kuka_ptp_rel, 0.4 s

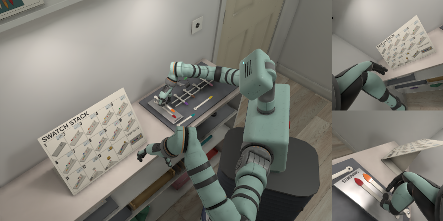R joints 54 45 -22 105 101 -99 23, 536 -139 62, -4 3 -100, 55 84 0, 0, tips 14 30 91, 15 49 92, 6 36 58. L joints 27 107 29 114 137 -109 73, 420 356 329, 0 0 -100, -100 0 0, 81, tips 13 10 103, 18 -89 104, 3 -90 105. Torso joints 166. Base. Camera 235 859 1184, 19 -64 -75, -96 -29 0

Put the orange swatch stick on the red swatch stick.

R: PTP_REL {A1 -0.97, A2 -0.54, A3 -0.09, A4 -0.22, A5 -1.17, A6 0.75, A7 -1.01}
